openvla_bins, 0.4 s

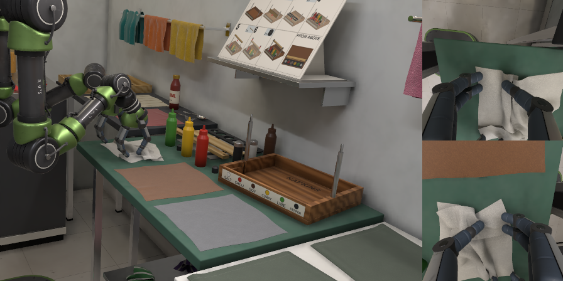R -263 36 1556, -11 95 28, -84 6 -53, 29, tips 0 -23 145, 12 23 146, -12 23 146. L -361 -9 1682, -11 95 28, 84 -6 54, 32, tips 0 24 145, 12 -25 146, -12 -24 146. Base. Camera 532, 10 -95 -28

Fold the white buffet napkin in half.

128 133 129 128 128 128 65 128 128 128 128 128 128 128 128 128 127 131 129 128 128 128 67 128 128 128 128 128 128 128 128 128 128 128 128
